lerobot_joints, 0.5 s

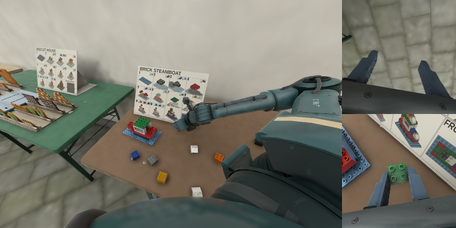R joints 100 83 -124 134 34 -51 -110, 423 -313 834, 64 3 -77, 5 -100 1, 31. L joints 85 79 -83 127 -89 92 112, 344 318 895, 0 -1 -100, -89 45 -1, 72. Torso joints 319. Base. Head -34 40. Camera 99 -48 1257, 63 -43 -64, -56 -83 0
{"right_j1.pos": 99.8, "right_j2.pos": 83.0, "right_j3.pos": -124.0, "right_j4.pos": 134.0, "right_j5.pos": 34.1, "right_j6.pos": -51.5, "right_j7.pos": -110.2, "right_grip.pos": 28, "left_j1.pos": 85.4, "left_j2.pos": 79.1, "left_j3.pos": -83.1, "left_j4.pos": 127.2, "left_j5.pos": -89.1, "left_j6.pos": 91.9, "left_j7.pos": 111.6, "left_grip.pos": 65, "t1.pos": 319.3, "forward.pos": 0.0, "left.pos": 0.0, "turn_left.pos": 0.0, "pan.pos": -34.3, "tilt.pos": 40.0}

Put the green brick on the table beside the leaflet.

{"right_j1.pos": 94.6, "right_j2.pos": 82.6, "right_j3.pos": -126.4, "right_j4.pos": 129.2, "right_j5.pos": 28.9, "right_j6.pos": -39.8, "right_j7.pos": -115.3, "right_grip.pos": 21, "left_j1.pos": 85.4, "left_j2.pos": 79.0, "left_j3.pos": -83.1, "left_j4.pos": 127.2, "left_j5.pos": -89.1, "left_j6.pos": 92.0, "left_j7.pos": 111.6, "left_grip.pos": 65, "t1.pos": 319.4, "forward.pos": 0.0, "left.pos": 0.0, "turn_left.pos": 0.0, "pan.pos": -34.3, "tilt.pos": 40.0}
